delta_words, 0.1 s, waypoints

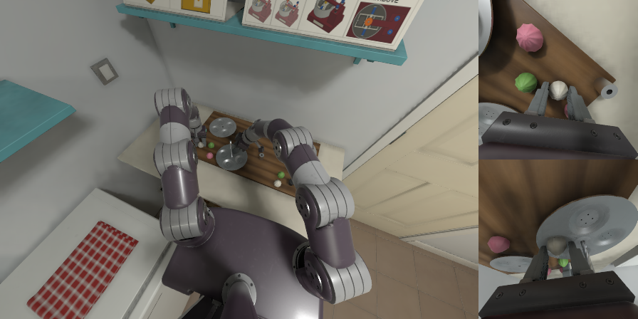R -21 698 522, -50 85 17, -30 1 -95, 41. L -222 727 573, 0 100 -1, -100 0 -3, 36. Base. Head 18 57. Camera 764, 0 84 54, 100 0 0

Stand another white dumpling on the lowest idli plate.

R right 0 tipaway 0 L right 1 tipaway 0 close 3 B500500500 E499500
